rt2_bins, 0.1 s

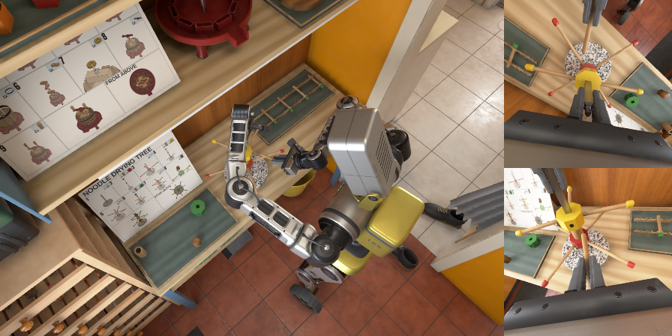R 401 -38 188, 75 17 -64, 22 -98 0, 9. L 522 13 260, 0 0 -100, -23 97 0, 14. Base. Camera 41 527 1471, 29 -33 -90, -78 -62 -2

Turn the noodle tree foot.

0 131 134 128 129 128 129 255 128 128 128 128 128 128 255 128 128 128
